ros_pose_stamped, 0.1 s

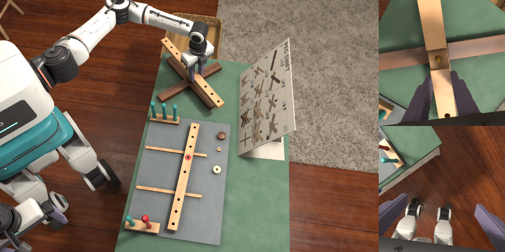R 436 -61 328, 0 0 -100, 0 -100 0, 128. L 163 709 100, 0 0 -100, 8 100 0, 33. Base. Camera 766 149 1172, -35 31 -88, 63 78 2
right_pose: {position: {x: 0.4361, y: -0.0606, z: 0.3277}, orientation: {x: -1.000, y: 0.000, z: 0.000, w: 0.000}}
right_gripper: {position: 0.1280}
left_pose: {position: {x: 0.1626, y: 0.7088, z: 0.0995}, orientation: {x: -0.038, y: -0.999, z: -0.002, w: 0.000}}
left_gripper: {position: 0.0333}
base: {forward: 0.0000, left: 0.0000, turn_left: 0.000}

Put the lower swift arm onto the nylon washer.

right_pose: {position: {x: 0.4361, y: -0.0609, z: 0.3277}, orientation: {x: -1.000, y: 0.000, z: 0.000, w: 0.000}}
left_pose: {position: {x: 0.1626, y: 0.7088, z: 0.0905}, orientation: {x: -0.038, y: -0.999, z: -0.002, w: 0.001}}
left_gripper: {position: 0.0000}
